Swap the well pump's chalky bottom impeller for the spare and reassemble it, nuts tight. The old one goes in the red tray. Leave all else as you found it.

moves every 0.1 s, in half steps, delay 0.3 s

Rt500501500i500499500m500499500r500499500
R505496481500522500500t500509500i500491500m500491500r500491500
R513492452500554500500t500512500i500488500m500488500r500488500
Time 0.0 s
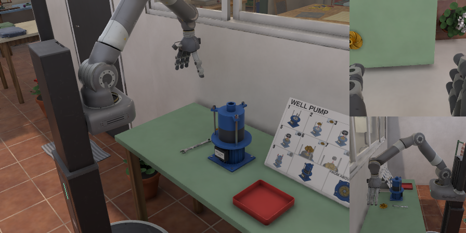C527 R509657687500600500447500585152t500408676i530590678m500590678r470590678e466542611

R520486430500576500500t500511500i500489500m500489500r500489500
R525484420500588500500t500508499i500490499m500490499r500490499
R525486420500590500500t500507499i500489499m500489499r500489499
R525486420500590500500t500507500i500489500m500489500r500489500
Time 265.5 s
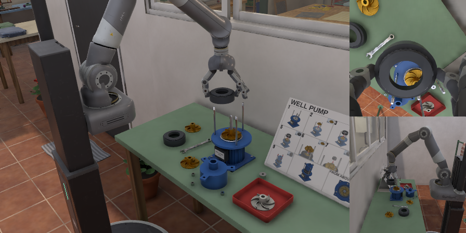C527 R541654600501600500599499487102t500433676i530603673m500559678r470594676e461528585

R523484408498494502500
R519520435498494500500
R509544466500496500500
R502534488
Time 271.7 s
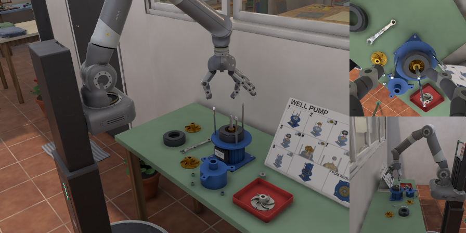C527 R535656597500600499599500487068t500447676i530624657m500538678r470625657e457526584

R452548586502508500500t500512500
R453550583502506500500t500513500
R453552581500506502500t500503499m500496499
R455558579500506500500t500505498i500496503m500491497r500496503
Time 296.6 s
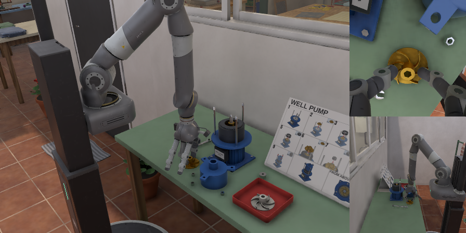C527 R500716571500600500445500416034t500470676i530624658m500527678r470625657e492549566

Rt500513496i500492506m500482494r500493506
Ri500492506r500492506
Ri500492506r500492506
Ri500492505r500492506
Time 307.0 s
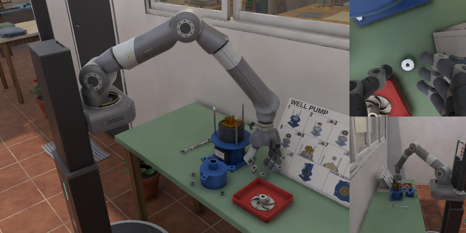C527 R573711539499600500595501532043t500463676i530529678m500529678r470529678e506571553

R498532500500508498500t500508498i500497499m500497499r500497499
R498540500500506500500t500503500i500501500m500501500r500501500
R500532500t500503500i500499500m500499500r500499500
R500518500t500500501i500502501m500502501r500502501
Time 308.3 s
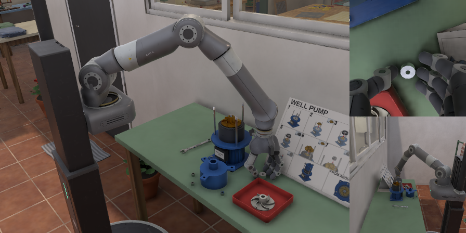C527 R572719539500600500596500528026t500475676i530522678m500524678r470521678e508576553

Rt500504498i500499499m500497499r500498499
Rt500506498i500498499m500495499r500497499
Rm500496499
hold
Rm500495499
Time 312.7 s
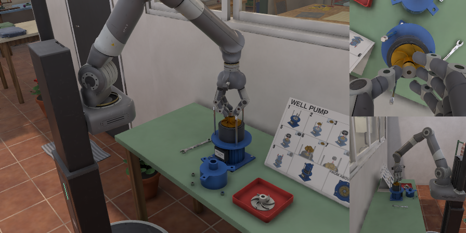C527 R547665575500600500410500543023t500478675i530517677m500525679r470515677e474533553

R500500498500568500500
R498500498500586500500
R498502498500600500500
R498502498500606500500
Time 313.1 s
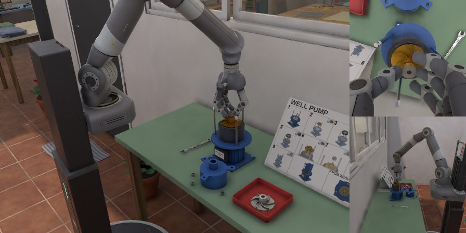C527 R547665575500600500426500567023t500478675i530517677m500524678r470515677e473533556

R496500501500608500500
R496500501500608500500t500504499m500491497
R496500501500608502500
R496500501500608502500
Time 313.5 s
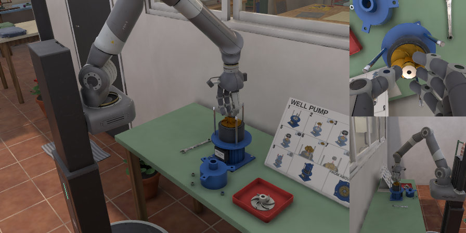C527 R546665575501600500504500600023t500478675i530517677m500524678r470515677e472532562

R498500500500608500500
R498500502500606500500
R498500502500606500500
R498500502500608500500
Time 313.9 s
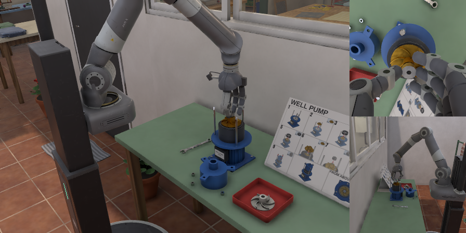C527 R546665575500600500576500565022t500478675i530517677m500524678r470515677e471531568

R498500502500608500500
R499502504500608500500
R501500504500608500500
R500500502500608500500
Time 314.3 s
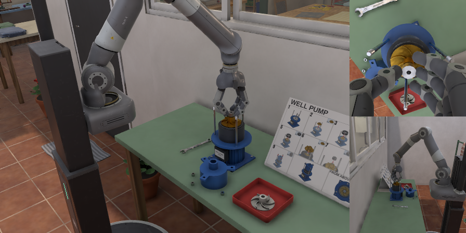C527 R546665575500600500599500488022t500478675i530517677m500524678r470515677e471531575

R500500502500608500500
R500500502500606500500
R500502502500606500500
R502500502500608500500
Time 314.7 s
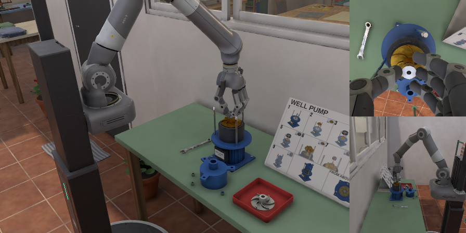C527 R546665576500600500566500425022t500478675i530517677m500524678r470515677e471532582

R502500502500608500500
R502502502500606500500e501510532
R502500502500606500500
R502500500500608500500
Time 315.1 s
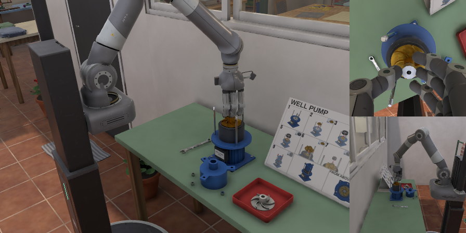C527 R546666576500600500480500402022t500478675i530517677m500524678r470515677e470534590

R502500500500600500500
R500500500500562500500
hold
hold
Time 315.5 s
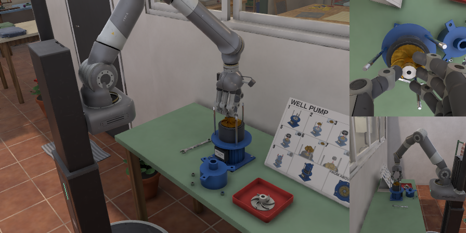C527 R547666576500600500415500447022t500478676i530517677m500524678r470515677e470537598

hold
Rt500502499m500496499
R500500500500496500500t500500499m500499500
R500500500500486500500t500498500i500502500m500502500r500502500
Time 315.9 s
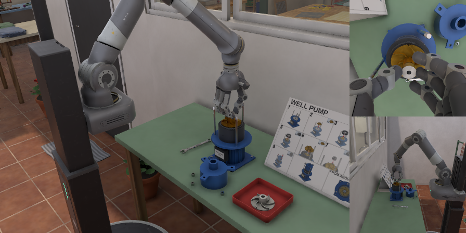C527 R547666576500600500411500454022t500478676i530517677m500524678r470515677e470538599

R500500500500470500500t500497500i500503500m500503500r500503500
R500500500500440500500t500496500i500505500m500504500r500505500
R500500498500414500500t500494500i500508500m500506499r500509500
R500500498500402500500i500507501m500504500r500509501
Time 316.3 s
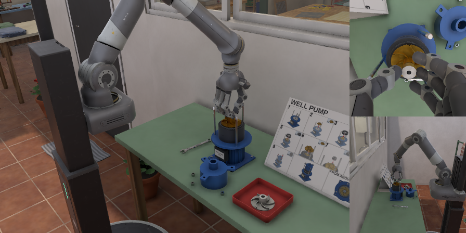C527 R547666576500600500415500447025t500477675i530517677m500526678r470516677e470537597

R500500500500400500500i500506501m500501500
R500500500500398500500m500497500r500504501
R498500500500398500500
R500498498500400500500
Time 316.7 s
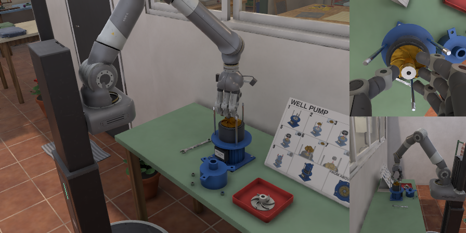C527 R547666576500600500474500403036t500471675i530525678m500531678r470525678e471535590

R500500500500400500500i500501500r500501500
R500500500500400500500
R498500500500400500500
R498500498500400500500
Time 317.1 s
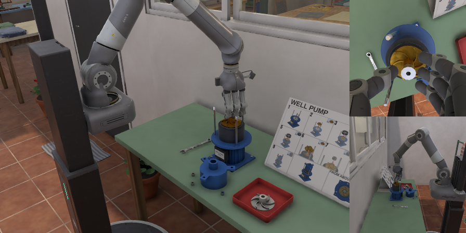C527 R547666576500600500549500413034t500471675i530527678m500528678r470527678e471533582

R500500498500398500500
R500500500500400500500
R498500500500400502500
R498500500500398502500
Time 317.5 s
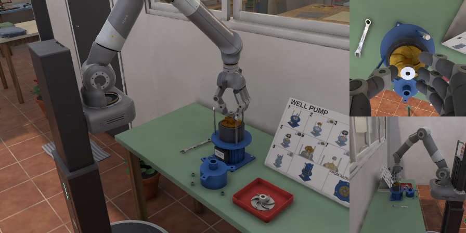C527 R546666576501600500593499463034t500471675i530527678m500528678r470527678e471532576

R500500500500400500500
R500500500500400500500
R500498500500400500500
R500500500500400500500
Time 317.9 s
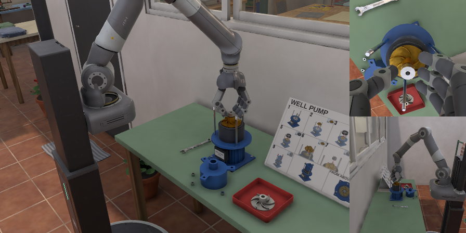C527 R546666576500600500592500540034t500471675i530527678m500528678r470527678e472532570

R500500498500400500500
R500500498500398500500
R500500500500398500500
R500500500500400500500
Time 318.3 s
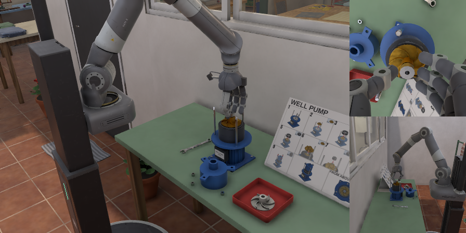C527 R546666576500600500538500592034t500471675i530527678m500528678r470527678e472532564

R500500500500400500500
R500500500500400500500
R500500500500400500500
R500500500500398500500
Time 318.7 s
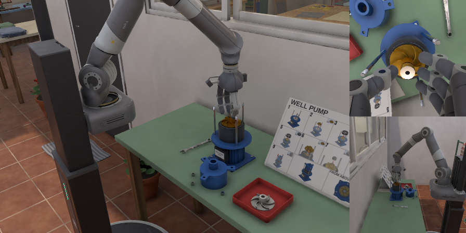C527 R546666575500600500453500588034t500471675i530527678m500528678r470527678e473532558

R500500500500406500500
R500500500500442500500
hold
R500500502500498500500
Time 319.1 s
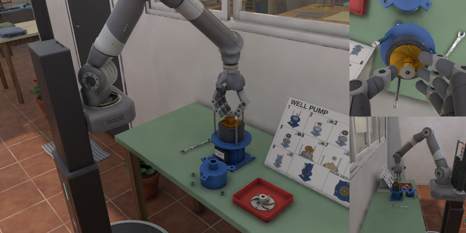C527 R546666575500600500405500532034t500471675i530527678m500528678r470527678e474533552

hold
Rt500503500i500496500m500496500r500496500
Rt500504500i500495500m500495500r500495500
R498500500500502500500
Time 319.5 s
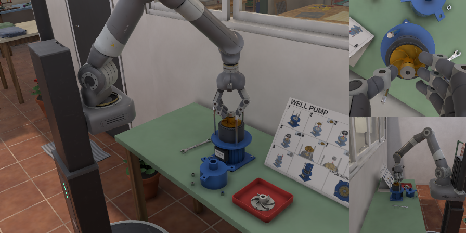C527 R546666576500600500403500524034t500471675i530527678m500528678r470527678e474534551

Rt500504500i500495500m500495500r500495500
R500500500500502500500t500504500i500495500m500495500r500495500
R500500500500504500500t500499500i500499500m500499500r500499500
R500500500500506500500t500502499
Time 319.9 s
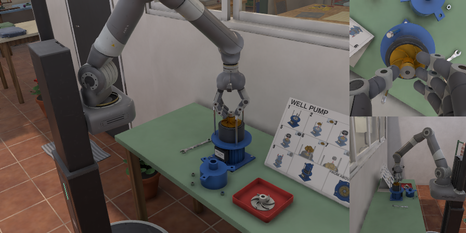C527 R546666576500600500403500525026t500474675i530523678m500523678r470522678e474534551

R500500500500512500500t500504498i500500499m500498498r500500499
R500500500500526500500t500507498i500498499m500496499r500498499
R500500500500560500500m500496499
R500500500500592500500
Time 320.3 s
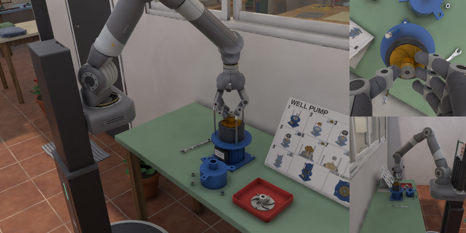C527 R546666576500600500405500530024t500475675i530521678m500523678r470521678e474533552

R498500500500604500500i500498500m500495499r500498500
R498500500500606500500
R498500500500608500500t500506499
R498500500500608500500m500494499
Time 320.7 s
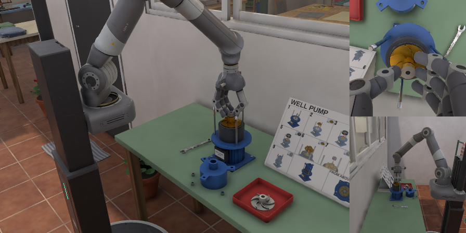C527 R546666575500600500439500579023t500476675i530519677m500522678r470519677e473533557

R498500502500608500500i500499500r500499500
R498500502500608500500t500506498m500493498
R500500502500608500500i500499500r500498500
R500500502500608500500t500507498
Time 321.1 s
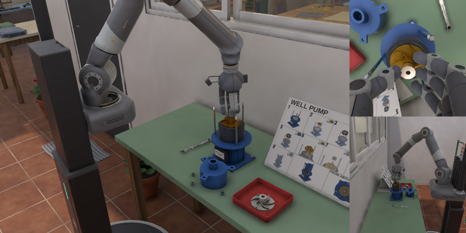C527 R546666575500600500517500599022t500477675i530518677m500522678r470517677e472532563

R500500502500606500500i500499500
R500500502500606500500
R500500502500606500500
R500500502500608500500
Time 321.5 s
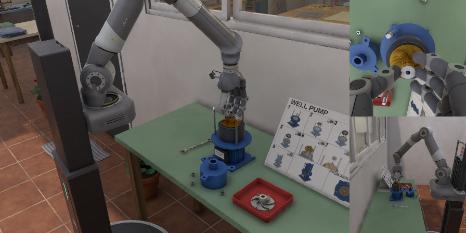C527 R546666575500600500589500545022t500477675i530517677m500522678r470516677e472532569

R500500502500608500500
R500500502500606500500
R502502500500606500500
R502502500500608500500
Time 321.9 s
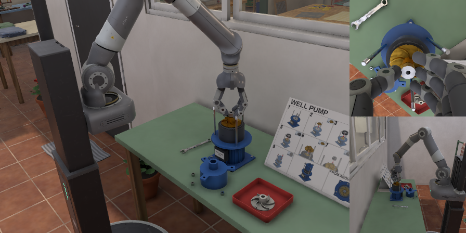C527 R546666575500600500597500475022t500477675i530516677m500523678r470516677e471532576

R502500500500608500500
R500500500500608498500e496504527
R500500500500608498500
R500500500500606500500
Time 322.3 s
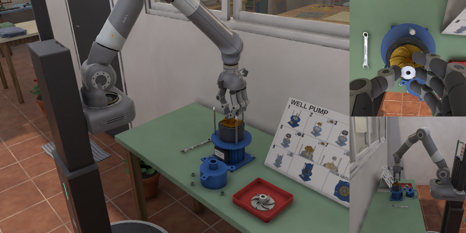C527 R546666576500600500548500412022t500477675i530516677m500523678r470516677e471533583

R500502500500606502500
R500502500500608500500
R500500500500608500500
R500500498500606500500m500492498
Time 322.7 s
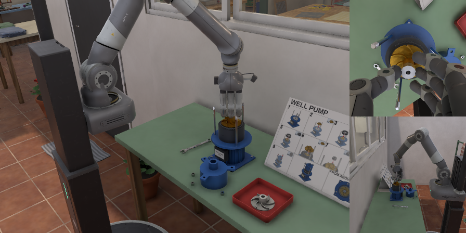C527 R546666576500600500468500405022t500477675i530516677m500523678r470516677e471535590

R500502498500606500500
R498500500500600500500
R498500500500562500500
hold
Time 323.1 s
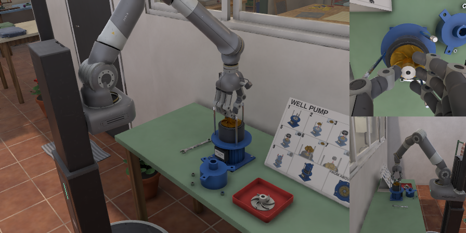C527 R546666576500600500409500460022t500477675i530516677m500523678r470516677e470538600

R498502500500502500500
hold
Rt500505499m500494499
R500500500500496500500t500502500m500498500
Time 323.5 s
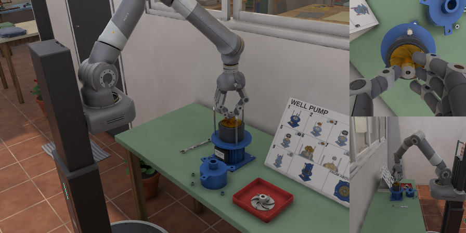C527 R546666576501600500401501487022t500477676i530516677m500522678r470516677e470540603

R498500500500494500500t500499500i500501500m500501500r500501500
R498502500500486500500t500498500i500503500m500502500r500503500
R500502500500472500500t500497499i500504500m500504499r500504500
R500500500500440500500t500496500i500505500m500505500r500505500
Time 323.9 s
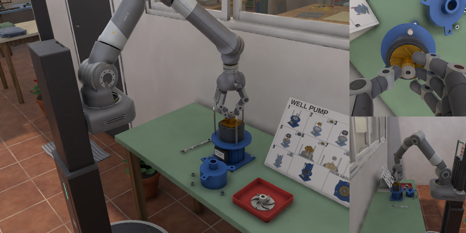C527 R546666576501600500401501485024t500476676i530516677m500523679r470516677e470540603

R500498498500412500500t500494500i500508501r500509501
R500498498500402500500t500496500i500507501m500502500
R500500500500400500500t500498500i500506501r500506501
R500500502500398500500
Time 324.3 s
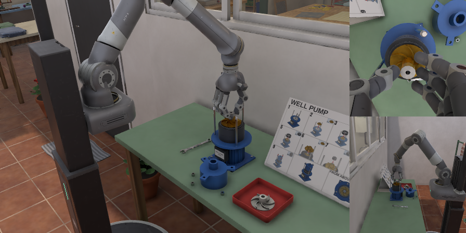C527 R546666576500600500417500444032t500472676i530521677m500527678r470521677e470537598

R500498500500398500500
R500498498500400500500r500501500
R500500500500400500500
R500500500500400500500
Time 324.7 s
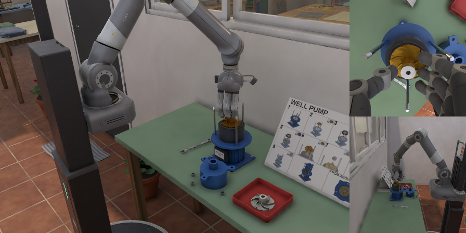C527 R546666576500600500489500401034t500470676i530527678m500528678r470527678e471535589

R500500500500400500500
R500500500500400500500
R500500500500398500500
R500500500500398500500
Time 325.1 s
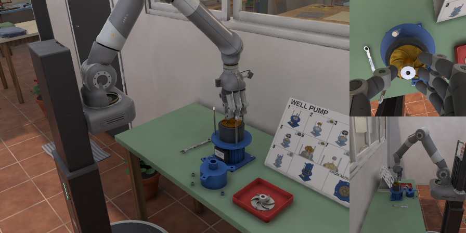C527 R546666576500600500554500416034t500470676i530527678m500528678r470527678e471533582

R500500500500400500500
R500500500500400500500
R500500500500400500500
R500500500500400502500
